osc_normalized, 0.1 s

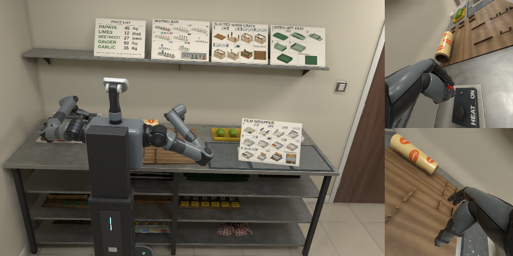R 488 -303 202, 0 0 -100, 100 -1 0, 96, tips 16 -10 123, 29 103 124, 6 104 125, -18 104 121. L 629 366 137, 3 -5 -100, -57 82 -6, 8, tips 17 -33 123, 24 -56 125, 6 -58 125, -14 -43 56. Base. Camera -1396 -372 1131, 90 -2 -43, 1 -100 6

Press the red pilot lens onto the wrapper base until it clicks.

[0.000, 0.000, 0.000, 0.000, 0.000, 0.000, -0.99, 0.000, 0.000, 0.000, 0.000, 0.000, 0.000, 0.000, 0.000, 0.000, 0.000, 0.000, 0.000, 0.005, -0.013, -0.076, 0.000, 0.000, 0.000, 1.00, 0.000, 0.000, 0.000, 0.000, 0.000, 0.000, 0.000, 0.000, 0.000, 0.000, 0.000, 0.000, 0.000, 0.000, 0.000]
